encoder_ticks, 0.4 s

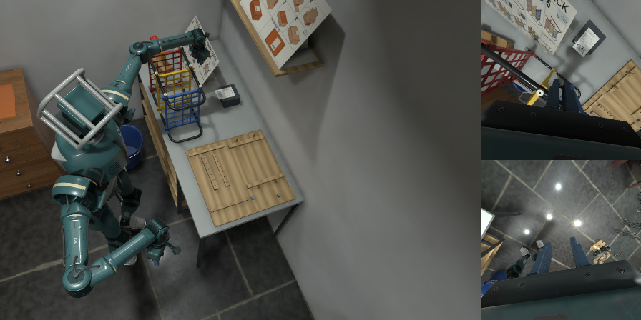R joints 115 70 -118 125 -96 94 -118, 367 -345 366, 3 -27 -96, -16 -95 26, 36. L joints 95 90 -91 59 82 -86 27, 333 742 376, 7 16 -98, 85 -53 -3, 8. Torso joints 505. Base. Camera 537 -702 1854, 6 51 -86, 98 13 14
3361,2843,710,3470,959,3112,703,36,3134,3068,1011,2721,2979,1073,2356,8,505,0,0,2048

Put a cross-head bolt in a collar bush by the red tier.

3365,2843,712,3470,963,3116,702,36,3180,3092,1093,2565,2891,1044,2252,0,503,0,0,2048
